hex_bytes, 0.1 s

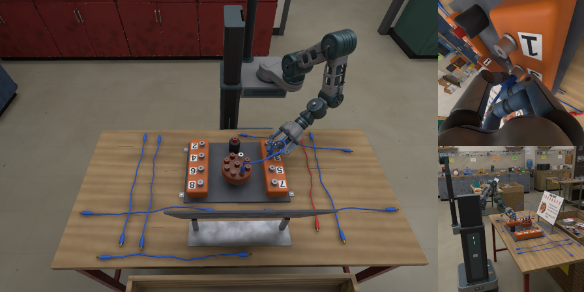R 241 882 673, -70 54 -47, 58 6 -81, 9, tips 0 -16 160, -15 0 130, 0 12 155, 23 0 97. Base. Camera 990, 0 78 62, 100 0 0

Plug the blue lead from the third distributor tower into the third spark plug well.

80C802806800800800FFF800800800800800800800800800800800800800800800
